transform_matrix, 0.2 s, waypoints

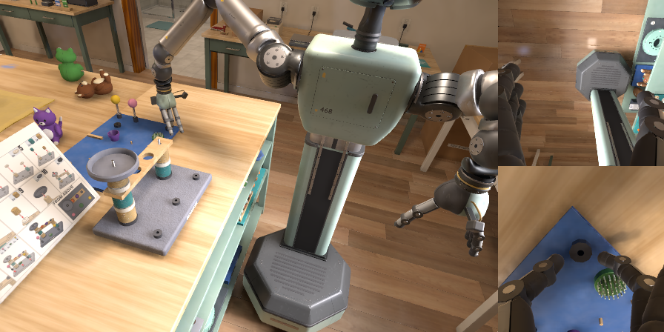R -8 -702 895, 0 0 -100, 62 78 0, 38, tips 0 -29 145, 23 100 131, 0 27 147, -23 103 129. L 415 250 1092, 0 0 -100, 0 -100 0, 126, tips 0 76 145, 23 -74 147, 0 -74 147, -23 -74 147. Base. Camera 980 -34 1611, -75 -22 -63, -33 94 7
right matrix: -0.784 0.621 0.004 -0.008 0.621 0.784 0.001 -0.702 -0.002 0.004 -1.000 0.895; gripper: 0.038; thumb: 0.000 -0.029 0.145; index: 0.023 0.100 0.131; middle: 0.000 0.027 0.147; ring: -0.023 0.103 0.129
left matrix: 1.000 0.001 -0.003 0.415 0.001 -1.000 0.000 0.250 -0.003 0.000 -1.000 1.092; gripper: 0.126; thumb: 0.000 0.076 0.145; index: 0.023 -0.074 0.147; middle: 0.000 -0.074 0.147; ring: -0.023 -0.074 0.147
base: 0.000 0.000 0.000

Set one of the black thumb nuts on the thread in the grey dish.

right matrix: -0.780 0.626 0.006 -0.008 0.626 0.780 0.001 -0.701 -0.005 0.005 -1.000 0.874; index: 0.023 0.104 0.128
left matrix: 1.000 0.001 -0.001 0.415 0.001 -1.000 0.000 0.251 -0.001 0.000 -1.000 1.092
base: 0.001 0.000 0.000
